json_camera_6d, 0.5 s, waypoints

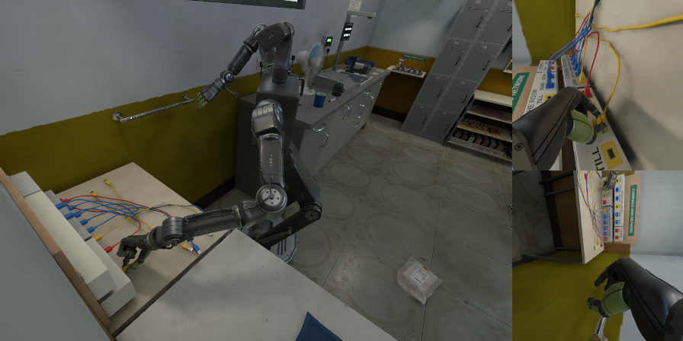R -317 -366 1317, -72 45 53, -22 57 -79, 13, tips 15 27 125, 15 67 125, 6 44 74, -10 40 66, -22 39 59. L -405 303 727, -50 86 -4, 74 41 -53, 2, tips 16 -35 124, 16 -59 125, 6 -45 63, -10 -43 56, -22 -42 51. Base. Camera 763, 9 -80 -59
{"right": {"position": [-0.317, -0.366, 1.317], "rotation": [0.654, 0.688, 0.315, -0.220, 0.571, -0.791], "gripper": 0.013, "thumb": [0.015, 0.027, 0.125], "index": [0.015, 0.067, 0.125], "middle": [0.006, 0.044, 0.074], "ring": [-0.010, 0.040, 0.066], "little": [-0.022, 0.039, 0.059]}, "left": {"position": [-0.405, 0.303, 0.727], "rotation": [0.440, 0.291, 0.849, 0.745, 0.409, -0.527], "gripper": 0.002, "thumb": [0.016, -0.035, 0.124], "index": [0.016, -0.059, 0.125], "middle": [0.006, -0.045, 0.063], "ring": [-0.010, -0.043, 0.056], "little": [-0.022, -0.042, 0.051]}, "base": [0.000, 0.000, 0.000]}

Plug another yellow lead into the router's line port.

{"right": {"position": [-0.317, -0.367, 1.318], "rotation": [0.655, 0.687, 0.315, -0.220, 0.572, -0.791], "gripper": 0.013, "thumb": [0.015, 0.028, 0.124], "index": [0.015, 0.067, 0.125], "middle": [0.006, 0.043, 0.074], "ring": [-0.010, 0.040, 0.066], "little": [-0.021, 0.039, 0.060]}, "left": {"position": [-0.410, 0.309, 0.714], "rotation": [0.585, 0.378, 0.717, 0.636, 0.334, -0.695], "gripper": 0.000, "thumb": [0.019, -0.067, 0.108], "index": [0.023, -0.025, 0.107], "middle": [0.006, -0.045, 0.063], "ring": [-0.010, -0.043, 0.055], "little": [-0.022, -0.042, 0.051]}, "base": [0.000, 0.000, 0.000]}
